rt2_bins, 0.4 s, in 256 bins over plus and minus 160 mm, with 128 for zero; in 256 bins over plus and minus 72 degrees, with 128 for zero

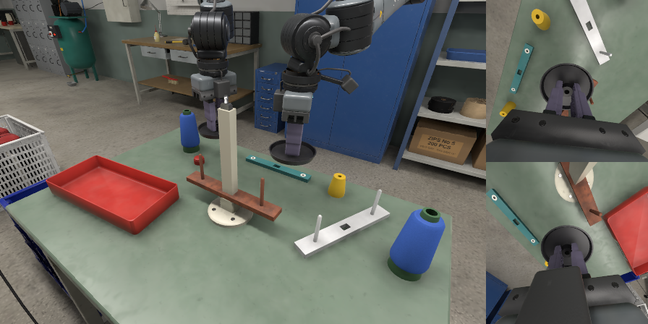R 321 -60 913, 0 0 -100, 87 -48 0, 19. L 353 148 913, 0 0 -100, 98 20 0, 19. Base. Camera 832 270 1171, -76 -38 -52, -45 90 -1

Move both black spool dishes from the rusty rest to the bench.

0 97 126 67 128 128 128 255 100 140 66 128 128 128 255 128 128 128
